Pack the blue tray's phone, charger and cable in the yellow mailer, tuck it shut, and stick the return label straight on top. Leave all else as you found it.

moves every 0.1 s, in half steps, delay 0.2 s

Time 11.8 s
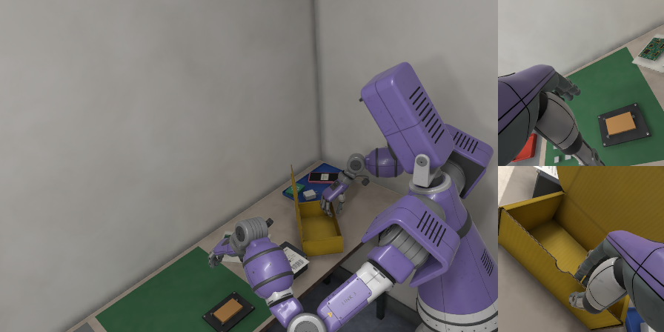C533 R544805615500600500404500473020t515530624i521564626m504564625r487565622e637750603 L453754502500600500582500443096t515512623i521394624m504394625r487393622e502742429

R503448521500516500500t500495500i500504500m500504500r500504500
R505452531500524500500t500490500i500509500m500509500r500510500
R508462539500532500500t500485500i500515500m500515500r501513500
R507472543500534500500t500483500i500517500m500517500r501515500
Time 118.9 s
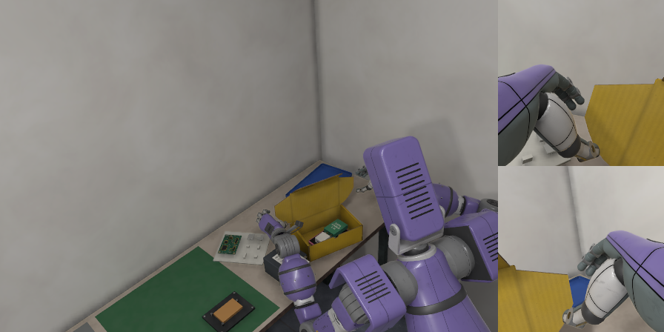C533 R571781626429556544522459588062t515509624i521585626m504585625r487586622e669780558 L486789594523551583582536455061t515491625i521415625m504415625r488414622e511820486

R495522506e494510498
R499508502499500502500
hold
hold
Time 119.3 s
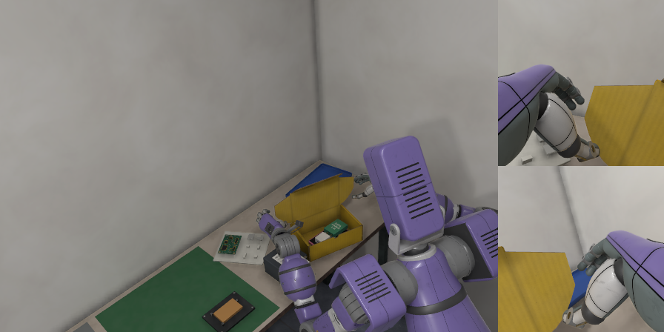C533 R568789628426551543527464589062t515509624i521585626m504585625r487586622e666786557 L486789595523551583582536455061t515491625i521415625m504415625r488414622e511820486

R500500500
hold
R498500499 L502500501
R494500498500502503500 L506500502501498498500e503502500
R487500494502504507500 L513500506504496495500e507504501
R477500490501508511500 L523500510508492494500e516508500
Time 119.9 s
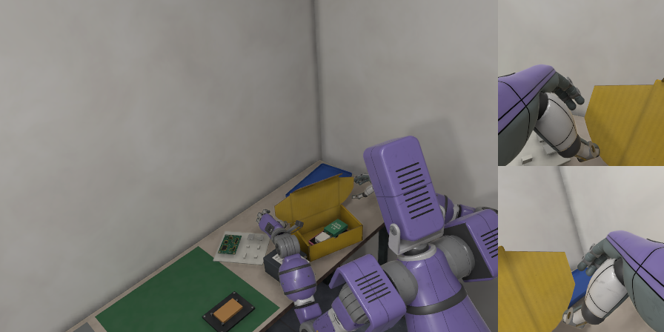C533 R568789628426551543527464589062t515509624i521585626m504585625r487586622e666786557 L486789595523551583582536455061t515491625i521415625m504415625r488414622e511820486

R468500488501512514500 L529502512511488491500e527510503
R464502487501516517500 L532502512515484489500e543512506
R465504488503520518500 L531502514516478488500e557514511
R471502491506524521500 L525502514519474487500e569512513
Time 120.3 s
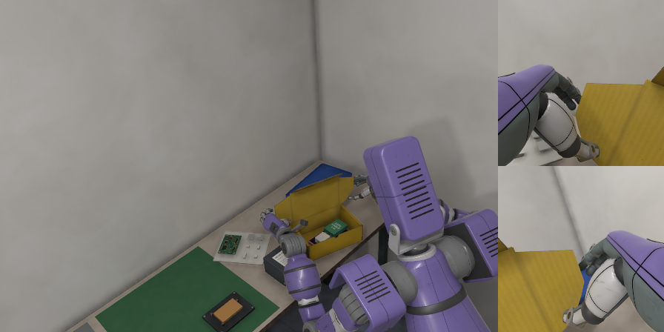C533 R564789627424546547534466588062t515509624i521585626m504585625r487586622e661791557 L490789596521546586586534461061t515491625i521415625m504415625r488414622e514821486

R480502493507528519500 L518504510519470490500e574510512
R488502492508532518500 L516504503519468493500e579508511
R492504488511534515500 L515504495515468498500e576506508
R493504481513532509500 L518504489513470503500e567504500
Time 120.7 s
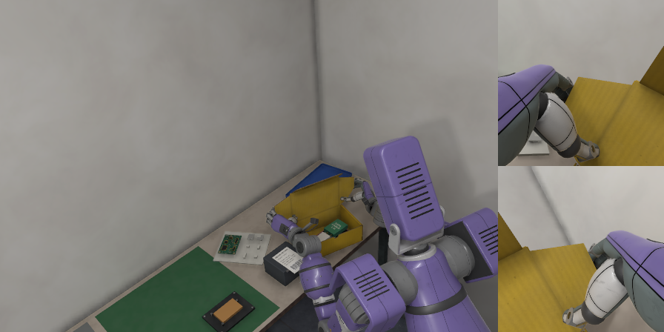C533 R559789625427535558549469581062t515509624i521586626m504585625r487586622e649801555 L495789599511535593593531478062t515491625i521415625m504415625r488414622e527823488

R496506475513526501500 L520504483509476511500i500503501e542504489
R495508469512516489500i500496500 L524506479503484518500i500504501e510510477
R495508466513506479500 L525506477494494524500i500506501e477512469
R496508465512498471500i501493500 L526506480488504529500i500508501e449512464
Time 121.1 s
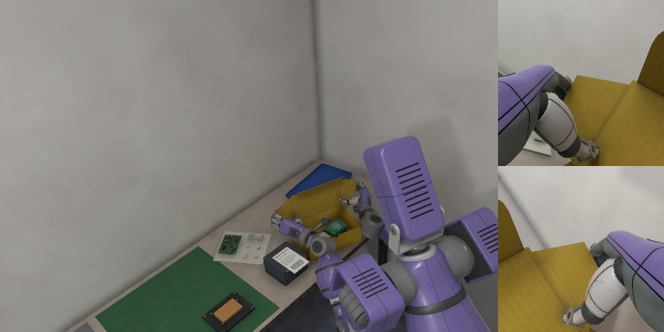C533 R559789622441524577570467564064t515509624i521589625m504585625r487586622e638808552 L497789597488524596594533504064t515491625i521411625m504415625r488414622e540825488

R497508468512490465500i501493500 L523508480482510532500i501508501e425506461
R497508470510486461500 L521508482481514534500e407498461
R495508472507484461500i501495501 L520508483479516532500i501505500e401490464
R494506473505482464500 L520506486479520530500e422490471
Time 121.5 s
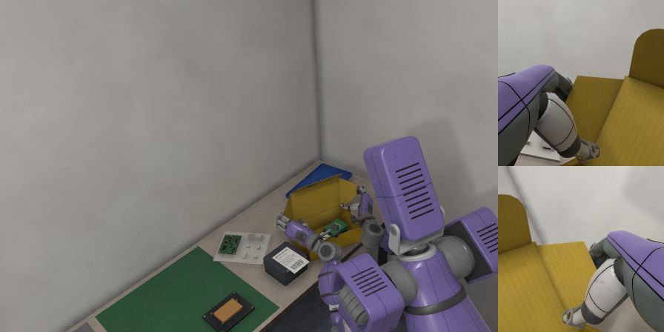C533 R559790617446526580566453559063t514508624i521586625m504585625r487586622e640808551 L501790593483526595588547503063t515492625i520413625m504415625r488414622e531827481

R493504475502478467500i501498501 L522504487479522524500e443490474
R493500478497472473500i500499500 L522498490478526516500i500501500e443486480
R492496479490470478500 L519496490479530508500
R492494482486468482500i500499500 L518494492479534503500i501500500
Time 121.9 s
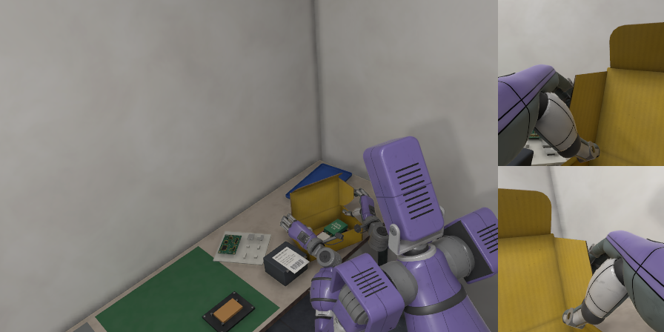C533 R558792610444537574542435564061t514508624i522583626m504585625r487586622e648805552 L506792589489537592574565483060t515492625i521418626m504415625r488414622e516825475

R492492485484468488500i500499500 L517492493481532497500i501500500
R494492489485472492500 L513492498484526494500
R494494492488478495500i501499500 L508494499487520494500i501500500
R495496496491488498500 L506496500491514498500
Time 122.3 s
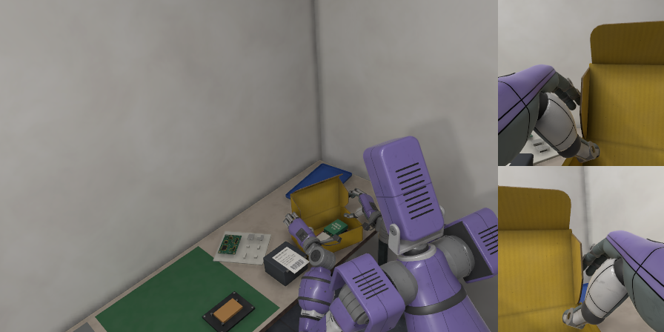C533 R556791606435550558519437575062t514508624i521584626m504585625r487586622e657797555 L510791587507550587566563459061t515492625i521416626m504415625r488414622e502819472

R497498497494492498500 L503498500496508499500
R498498499
Ri502498500
hold
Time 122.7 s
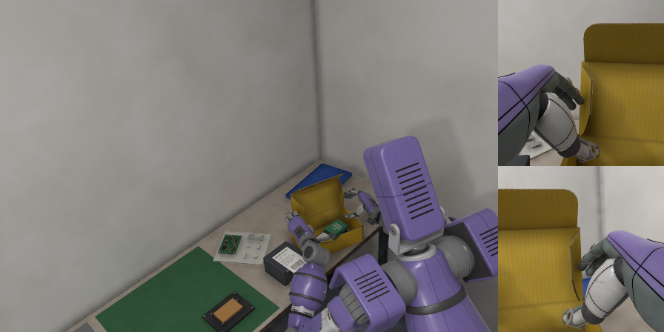C533 R555791604431555547509442581062t514508624i520586626m504585625r487586622e660793556 L512791587517555582563558448062t515492625i521414626m504415625r488414622e495815472

hold
hold
R500500500
R503496500498500499500 L498496499497502500500
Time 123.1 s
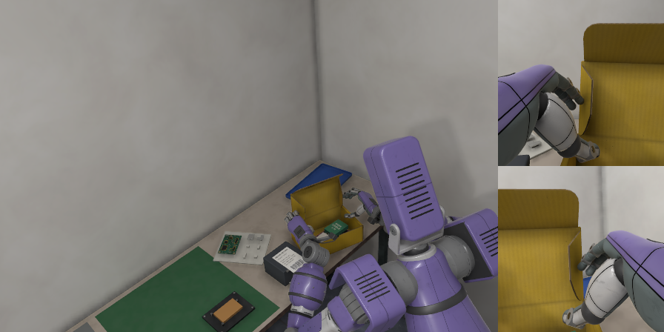C533 R555791604431556546508443581062t514508624i521585625m504585625r487586622e660793556 L512791587517555582563558448062t515492625i521414625m504415625r488414622e495815472

R508490499497498495500 L495490493494504500500
R521478500492494491500 L486478485487506502500
R533466499489490485500e540438512 L477468477482510503500
R544454499483486480500e550416512 L468456472475516504500i501501499
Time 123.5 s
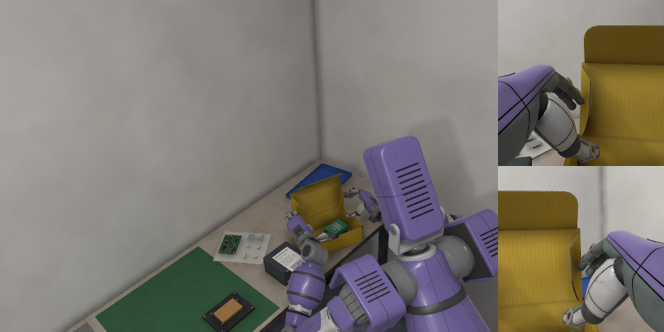C533 R556790604431557545507443582062t514508624i522585625m504585625r487586622e661791556 L511790586518557580562557446062t515492625i521415626m504415625r488414622e493813472

R549450498479484476500i500500499e556408506 L464450468469518502500
R552448501476480476500i499501500 L461448468466522502500
R550448507476478479500i499501500 L460446473466524499500
R540456512476474482500 L461454481469526496500i499499501
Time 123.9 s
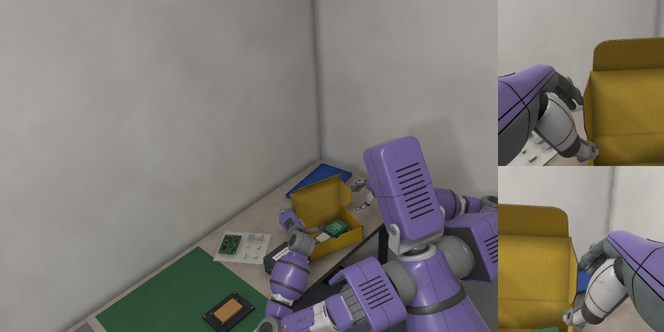C533 R565781604437572530491455589062t514508624i522584625m504585625r487586622e670777559 L505781580525571566555546430061t515492625i522416625m504415625r488414622e479800472

R531464519475472486500 L463464491473528492500
R523472528475468492500 L463472502477532490500
R513482533479466497500 L468480515482534487500
R502492537482466503500t501505500i500495500m500495500r500495500 L475490526488534487500t500496500i500504500m500505500r500505500
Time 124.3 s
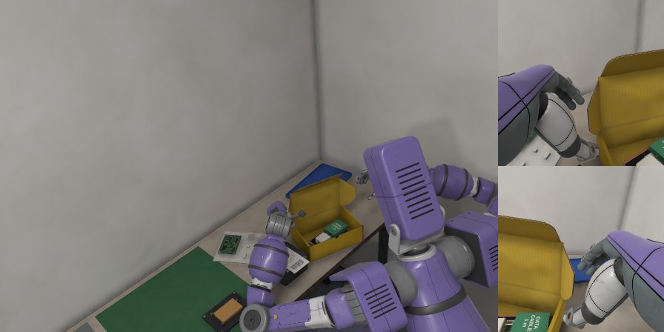C533 R573773606443582506469472591062t514508624i521585625m504585625r487586622e677763557 L497773575537582544540528413062t515492625i521415625m504415625r488414622e469783472

R493502542483464507500t501511500i500494500m500497500 L478502537492534485500
R482510545488464511500t500502500i500498500m500498500r500498500 L482512545498536485500t500496500i500504500
R473518548491464513500t500505500i500497500m500498500r500499500 L485518553503536484500t500495500m500501500
R468522546495466514500t500498500i499500500 L491522556506534484500t501484498i500509499m500504499
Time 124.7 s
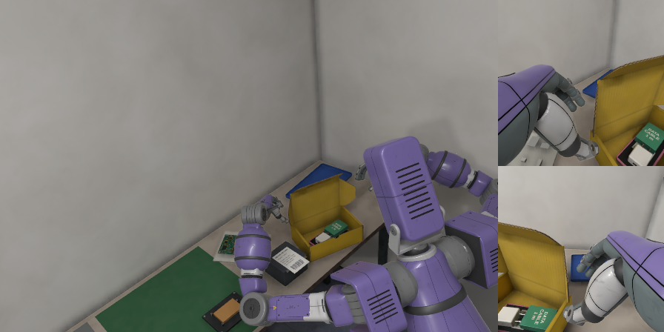C533 R573771613443580482448482584052t515515624i521580625m504582625r487581622e673762560 L493771580554580526520518404055t515489625i521418626m504419625r488418622e469778480

R463526542497470516500i500499500 L498524557508530485500t500498500i500502500m500501500
R458522530499476513500i500501500 L510522552506524490500t500503500i500499500m500499500
R454516513499482510500 L524516542507518492500
R452508497500490506500e461504514 L536510532504510495500m500499500
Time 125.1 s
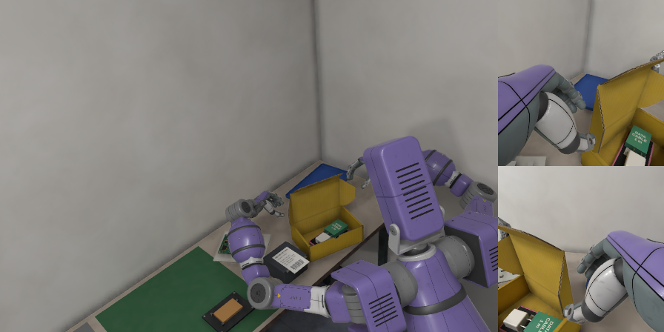C533 R567775620441574466434480572051t515514624i521580625m504580625r487581622e660768567 L492775590566573516501520402040t515479624i521424625m504422625r488419622e475778495

R451504486 L544504523t500502500i500499500
R453502477 L549502514
R461506471500500500500 L549506505
R477512466 L542512494
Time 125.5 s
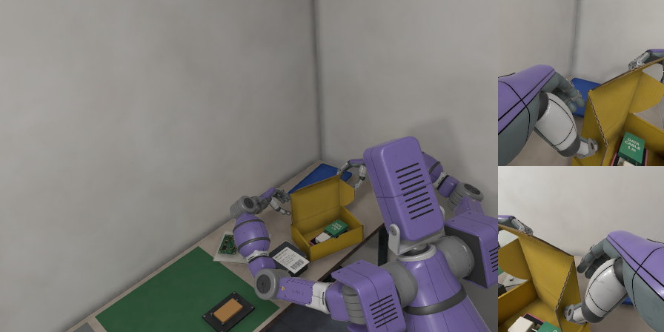C533 R556777620441571461428477566052t515513624i521580625m504580625r487581622e650770570 L500777597570570511493523403052t515487624i521420625m504420625r488419622e481778503

R491518462 L533518481e493522475
R502524462 L524524470
R507532461 L519532466t501499500
R511538467 L515538468
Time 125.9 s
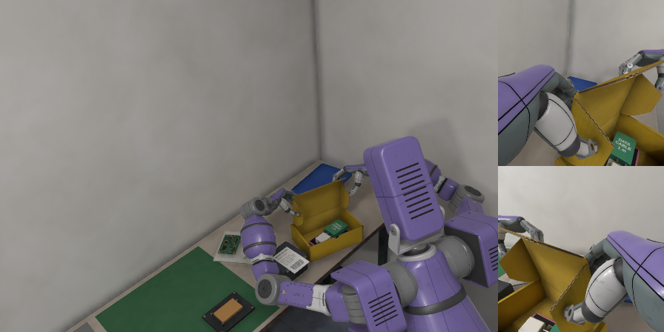C533 R553779613441571461428477566053t515513624i521581625m504580625r487581622e651771570 L508779595570571512493523403052t514487624i521420625m504420625r488419622e481782501

R511542472i500499500 L511542472
R511544478i500498500 L508544475
R509542484t501501500 L505542483t501499500
R506536490i500497500 L502534489
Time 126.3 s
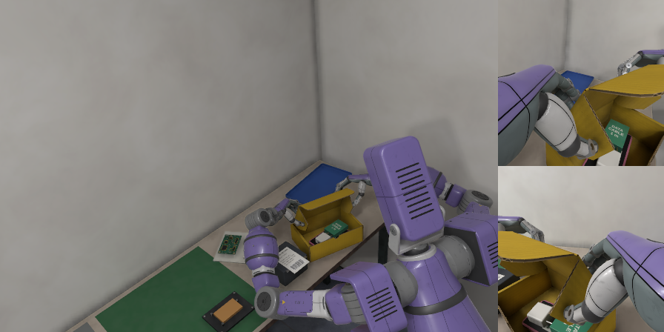C533 R555787607441571461429477566054t515513624i521582625m504581625r487581622e657775566 L510787589570571512494523403053t515487624i521419625m504420625r488419622e479788493

R504526495t501505500r500495500 L500526494t501498500
R501518498t501508500i500497500m500497500r500499500 L498516499i500501500
L498510499
Rt501507500i500498500m499496500 Lm499502501
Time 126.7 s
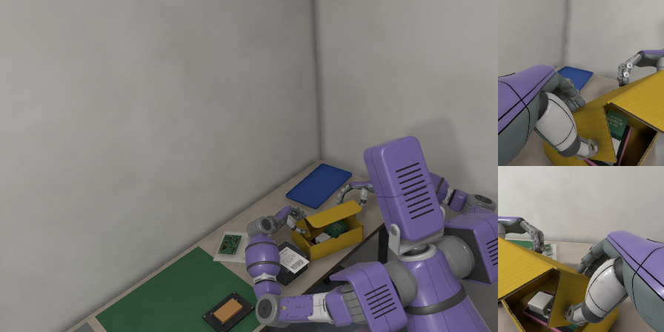C533 R556792605441571461429476566054t515513624i521580625m505582625r487582622e660778564 L511792587570570512493523403054t515488624i521420625m504418625r488419622e480792489

Rt501506499i500497499 Lt501497500m499503501
Rm499495499 Lr500502500
Rt501503499i500499500 Lt502497500
R500504500t501502500m500496500 Lm500504499r499502500
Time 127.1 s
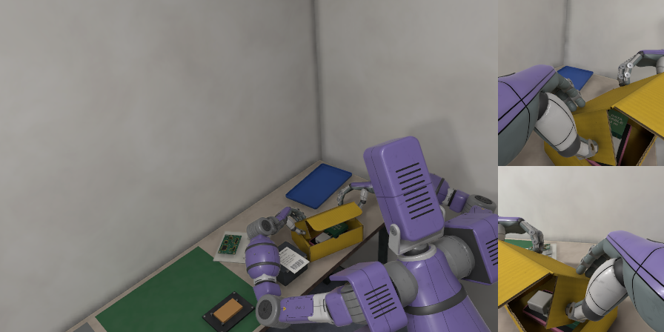C533 R556793605441571461429476566047t514518624i521576625m504581626r488582621e660778564 L511793587570570512493524403053t515487624i521420625m504418626r488418622e480793489

R503496503t501501500m500499500
R509486505t500500501m500501500r500501500e505484504 Lt502497500
R516468509500502497500t500499500i500501500m500501500r500501500 Lm499504499
R520452510501504496500t501498500i500502500m500503500r500502500 Lm499505499r500502500
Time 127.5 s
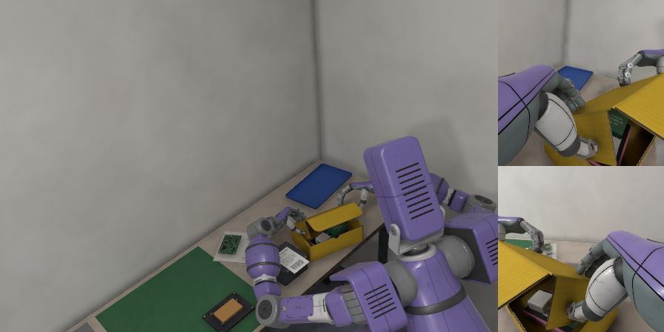C533 R556793605441571461428476566046t514518624i521577625m505581626r487582622e660778564 L511793587570570512493524403053t515487624i521420625m504418626r487419622e480793489

R519444506504506490500t501497500i500504500m500503500r500503500
R513446498506510484500t501493500i500506500m500504500r500504500
R505454488510514477500i500506500m500502500r500502500 Lr500503500
R496464480511518472500m499500500 L500504500m500506499
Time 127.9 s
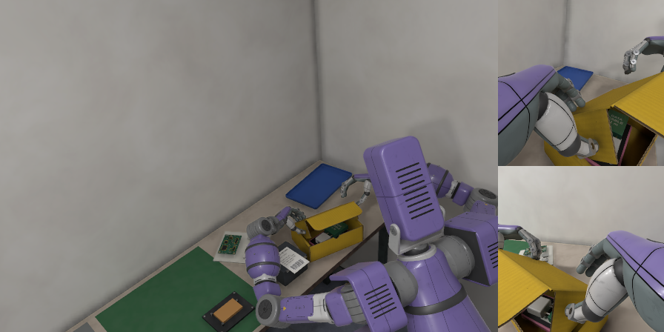C533 R560784607443574464429479568052t514515624i521579625m504584625r487584622e662773565 L511793587570570512493524403052t516487624i521420625m504418625r487419622e480793489

R491470476514520469500r500499500 Lt500497500
R490472475514520469500m500499500
R488472474514522469500 Lm500506499
R490474475514522469500
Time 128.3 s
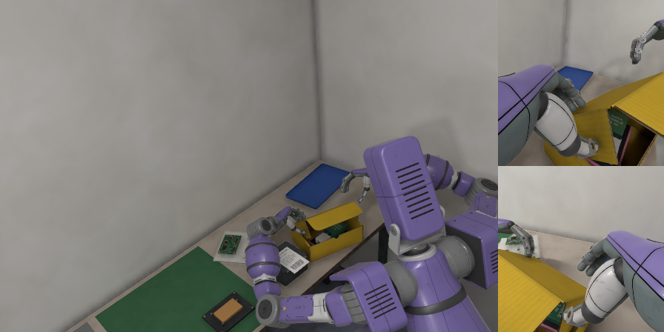C533 R560778604453585475434485574060t515510624i521584625m504585625r487586622e663764566 L511793587570570512493524403052t516487624i521420625m504419625r487419622e480793489

R487476475512520471500
R483476474512520471500e449454522 Lm500507499
R471482469509520471500 Lt500498500r500503499
R455488466509520471500
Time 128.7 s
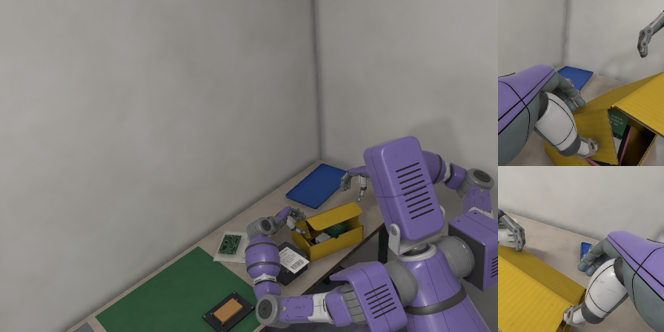C533 R558772599472596491445491583060t515510624i521584625m504585625r487585622e657756570 L511793587570570512493524403052t515486624i521420625m504419625r488419622e480793489

R438498461505518473500
R421506457503518476500
R424518460500516482500 Lr500501500
R435526464501512487500
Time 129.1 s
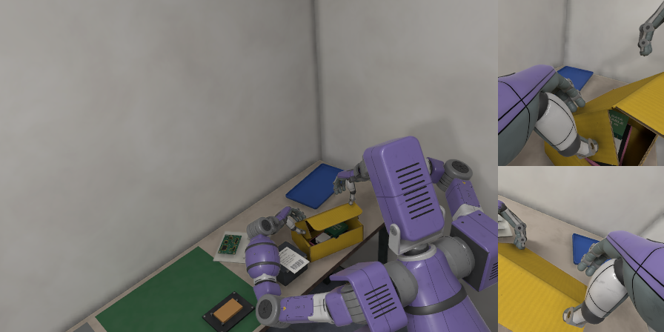C533 R549770592491600499456496590060t515510624i521584625m504585625r487585622e640747575 L511793587570570512493524403052t515487624i521420625m504420625r488420621e480793489

R462534477499508492500e446498498 L497502500
R481538486500504494500 L492498501t500499500i500499500m499505499r500500501
R492536493 L485490502499500502500t500501500i500497500m499502500r500497501
R498532496 L479484506500502503500t500498500i500501500m499504500r500501501
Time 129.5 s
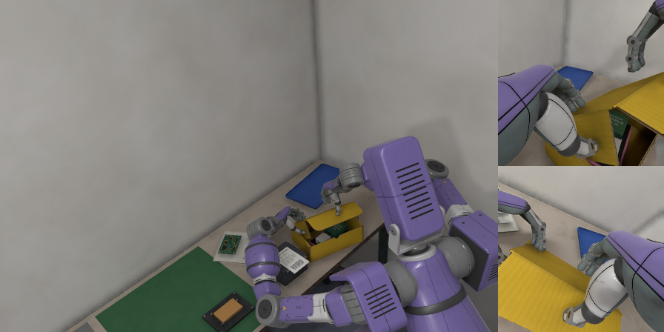C533 R538776585500600500463500593060t515510624i521584625m504585625r487585622e621745575 L510793587570570512493523403051t515487624i521420625m504420625r488420621e480793489

R500524497t501499500 L477480511503506508500t500494500i500505500m500499500r500505500
R500518500 L480482517504510514500t500495500i500505500m501498500r500505500
R502512501502500501500 L486488525506514521500t500495500i500505500r500506499
R502508501 L495494533509516526500t500499500i500501500m500501500
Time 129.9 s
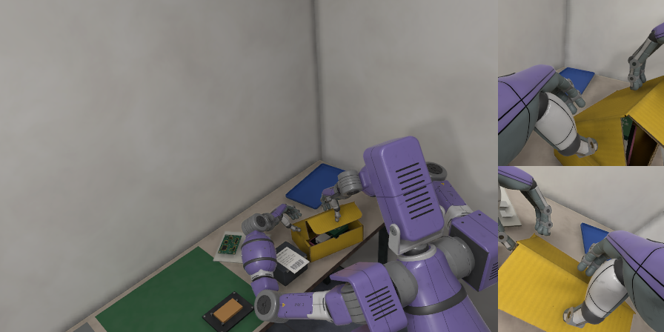C533 R538781584500600500463500593060t514510624i521584625m504585625r487585622e620748575 L506790588567573511489524404046t515484625i521422626m503423625r488422622e479790491

R500506503 L501498535509520529500t501482496i500510498m500507499r500503500
R499506502 L501500535509522532500t500498500i500503500m500503500
R499506502503500500500 L501500535509522532500m500504500
R499506502 L501500535509520532500
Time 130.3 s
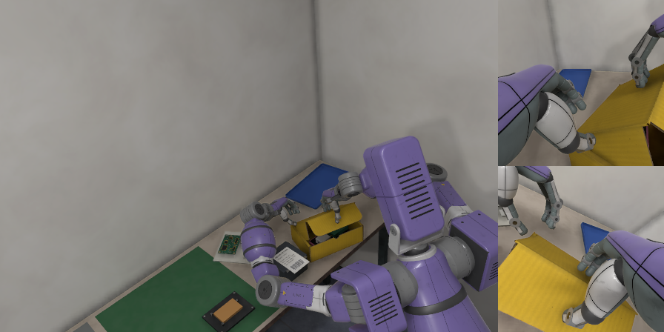C533 R538783585500600500463499593061t515508624i521584625m504585625r487585622e621749575 L504790594554584507473526407032t515474623i521429625m504425625r488427622e481783500

R499506502 L504500535510520531500
R500506503502500501500t500501501 L502500537510522531500
R500506503503500503500t500502501 L504502535509522532500
R499506504 L504502535509522532500
